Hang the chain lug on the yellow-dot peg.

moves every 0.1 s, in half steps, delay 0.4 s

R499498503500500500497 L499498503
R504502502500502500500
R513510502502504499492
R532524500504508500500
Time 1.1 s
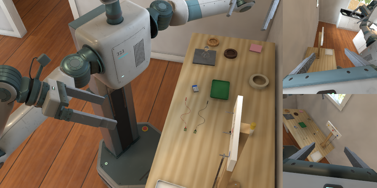C549 R467648363579560511537466414128e367677345 L585653462459557429409466525128e609685555

R555538499507514501489
R577552498511520499500
R593564498512524498490 L498500501
R602570497513526499500
R605572498513528499489
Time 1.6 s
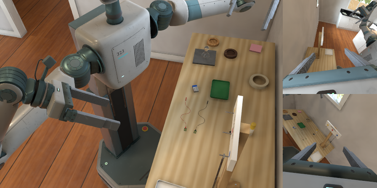C549 R472652363580560508533468411106e369679344 L585652462459558429409466525128e609685555

R606572497513528499500
R606574497515528498489
R606574497515528498500
R606574497515530498489
R606574497512530498500
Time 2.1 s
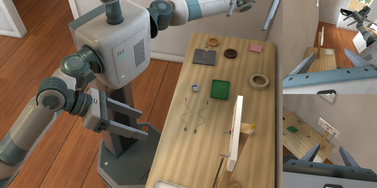C549 R495667361580559499515477404085e383684338 L585653462459558429409466525128e609685555

R605576498512530498490
R605576498513528499500
R604574497515528498492
R599570497513528499500
R589566495511526499497
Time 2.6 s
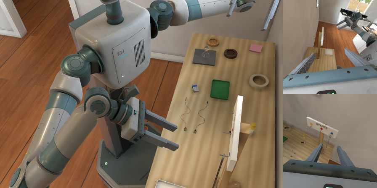C549 R519684360579559488494488401053e407694332 L585653462459558429409466525128e609685555

R570552497509520500500
R547536498506514499500
R525520500503510498500
R509508500
hold
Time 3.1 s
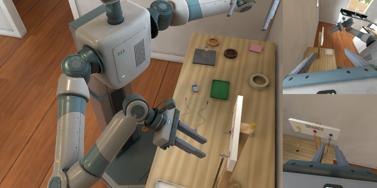C549 R540700359576561479475498403042e430705333 L585653462459558429409466525128e609685555

R497498499500500500500
hold
R497498499
hold
hold
hold
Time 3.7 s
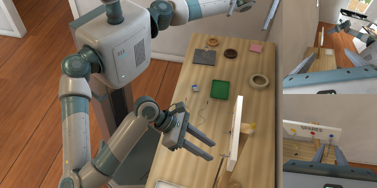C549 R544702359576561477471500404042e434708334 L585653462459557429409466525128e609685555

R493496499
hold
hold
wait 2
R503500498500500500496
R510504497500500500491
